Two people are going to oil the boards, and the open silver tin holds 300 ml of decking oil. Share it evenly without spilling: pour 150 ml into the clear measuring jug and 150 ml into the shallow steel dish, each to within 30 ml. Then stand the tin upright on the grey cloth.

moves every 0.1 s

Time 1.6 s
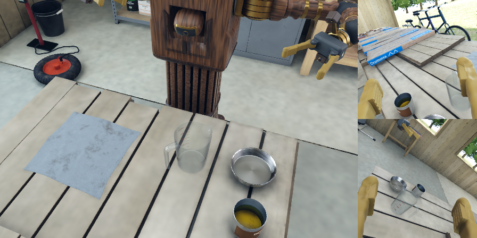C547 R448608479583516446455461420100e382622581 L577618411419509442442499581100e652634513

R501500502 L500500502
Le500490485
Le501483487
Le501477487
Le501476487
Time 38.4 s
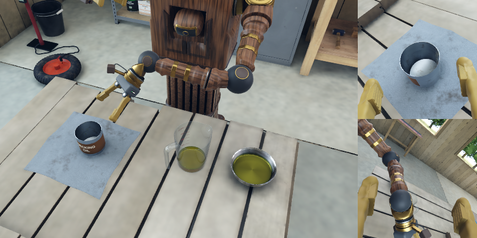C547 R447608479583516446455461420100e382622581 L434679430431559459449500586100e548654445

hold
hold
hold
hold
hold
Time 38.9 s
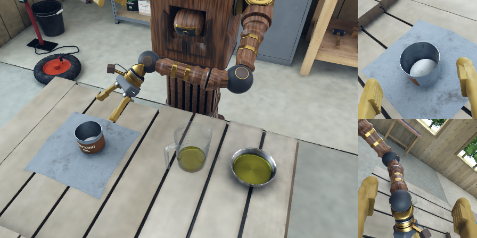C547 R447608479583516446455461420100e382622581 L434679430431559459449500586100e548654445

hold
hold
hold
hold
hold
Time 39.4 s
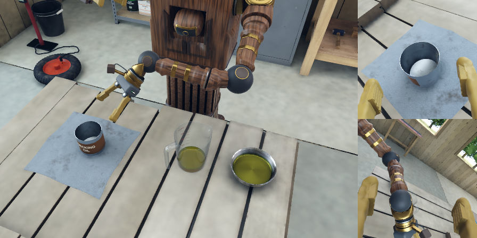C547 R447608479583516446455461420100e382622581 L434679430431559459449500586100e548654445

hold
hold
hold
hold
hold
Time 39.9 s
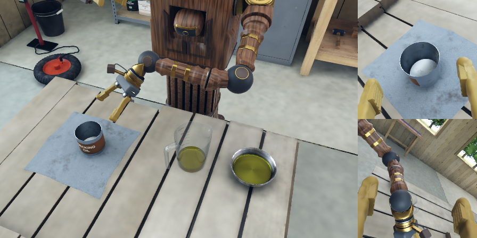C547 R447608479583516446455461420100e382622581 L434679430431559459449500586100e548654445

done
